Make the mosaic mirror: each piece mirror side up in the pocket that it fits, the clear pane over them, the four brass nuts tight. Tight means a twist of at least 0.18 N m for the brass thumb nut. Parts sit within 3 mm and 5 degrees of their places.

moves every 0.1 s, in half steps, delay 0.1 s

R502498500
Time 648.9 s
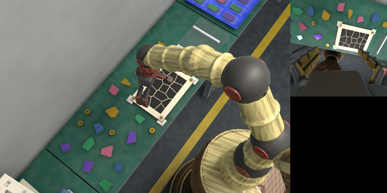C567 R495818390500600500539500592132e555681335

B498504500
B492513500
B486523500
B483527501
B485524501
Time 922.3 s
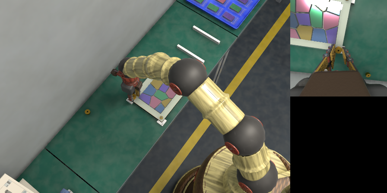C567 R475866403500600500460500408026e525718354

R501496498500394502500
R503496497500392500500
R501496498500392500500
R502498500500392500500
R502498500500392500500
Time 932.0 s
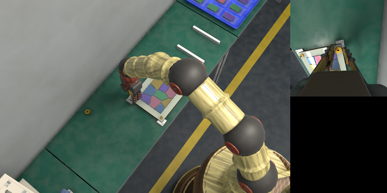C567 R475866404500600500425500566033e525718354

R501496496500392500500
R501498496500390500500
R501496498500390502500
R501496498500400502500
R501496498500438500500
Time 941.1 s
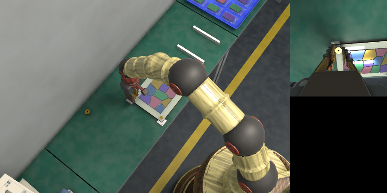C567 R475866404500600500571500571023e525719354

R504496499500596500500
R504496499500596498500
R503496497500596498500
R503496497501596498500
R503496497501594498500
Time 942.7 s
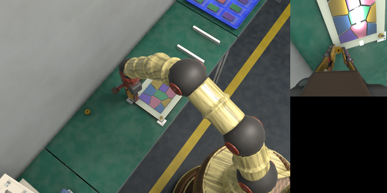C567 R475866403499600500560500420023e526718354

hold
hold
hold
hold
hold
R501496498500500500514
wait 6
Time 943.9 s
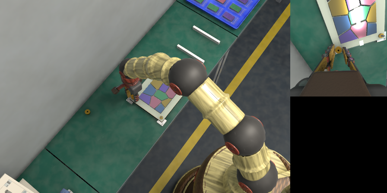C567 R475866403499600500560500420029e525718354

hold
R500494498
R501478498
R493464496501490498500
R457464486501456498500
R420478474500422500500
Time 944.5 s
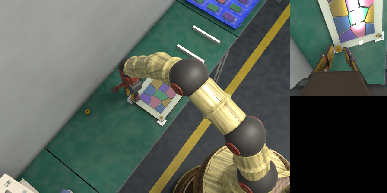C567 R474863403500600500563500422037e526716352

R400490469498404500500
R397496467498398500500
R397496467500398502500
R397496465500398502500
R397500467500398502500
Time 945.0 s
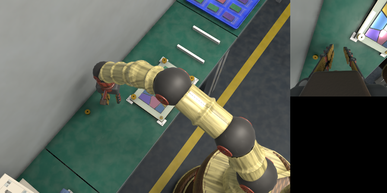C567 R449860396501600500600499496037e513722348

R402506468499402502500
R415510473499414502500
R433510479499430502500
R457508486500454502500
R475504492500472502500
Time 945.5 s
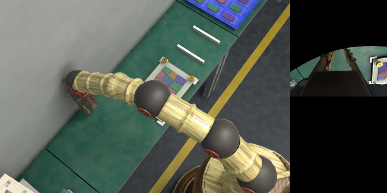C567 R424863388501600500570500572037e500734344

R491498496
R500498498
R502496500500500502500
hold
hold
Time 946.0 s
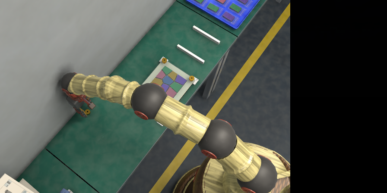C567 R421864387500600500560500580037e498737343

hold
hold
hold
hold
hold
R502496501
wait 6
R502508500
R502520501
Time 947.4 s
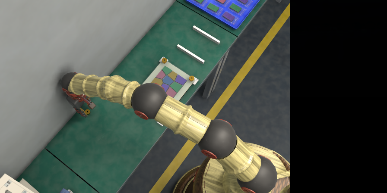C567 R421864387500600500560500580037e498737344

R502530500
R502530500
R504524499
R504512499
R502502500
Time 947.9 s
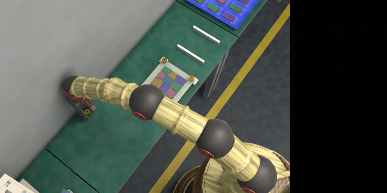C567 R421872387500600500560500580037e497741345

hold
hold
hold
R502496500500500500484
hold
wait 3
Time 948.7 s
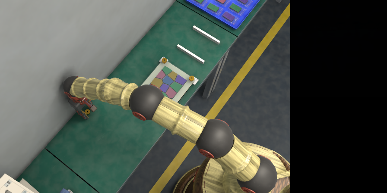C567 R421872387500600500560500580034e496742345

hold
hold
hold
R502488500500500500496
R502472500
R516452498500488500500
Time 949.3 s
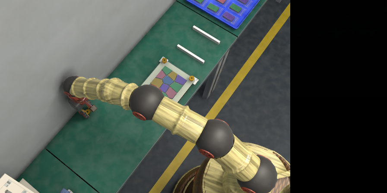C567 R421872387500600500560500580024e497742345

R540436494500468500500
R567444490498444500500
R594468487498420500500
R612492485500406498500
R614498485500402498500
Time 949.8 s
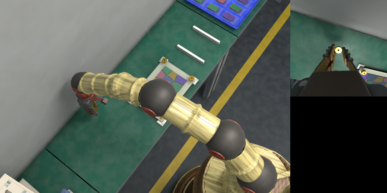C567 R431860386499600500533500594024e506726342

R614498485500400498500
R613498483500400498500
R613496483500400498500
R613496483500400498500
R614496485500400498500
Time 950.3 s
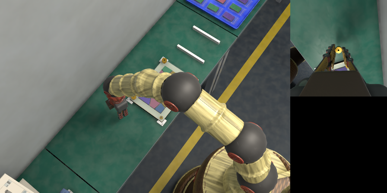C567 R464860381499600500437499578024e522712340

R614498485500400498500
R611498483500402498500
R611498483500402498500
R601500486500410498500
R584504488500426498500
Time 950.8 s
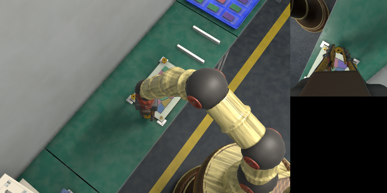C567 R491861377499600500400499506024e537703339

R561506489500444498500
R540504494500464500500
R522502497500480500500
hold
hold
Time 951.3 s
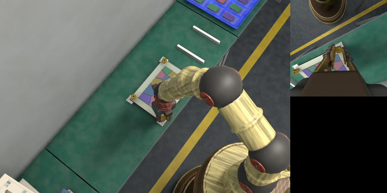C567 R509862375499600500412499452024e544701339

hold
hold
hold
R501496498
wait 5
R496498507
